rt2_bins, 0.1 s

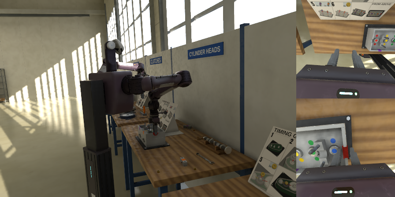R 314 -124 112, 0 0 -100, -50 -86 0, 24. L 554 241 328, 0 0 -100, -57 -82 0, 38. Base. Camera -800 -1182 579, 70 70 -13, 70 -71 -6

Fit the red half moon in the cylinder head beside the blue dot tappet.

0 128 128 128 128 128 128 189 128 128 128 128 128 128 168 128 128 128
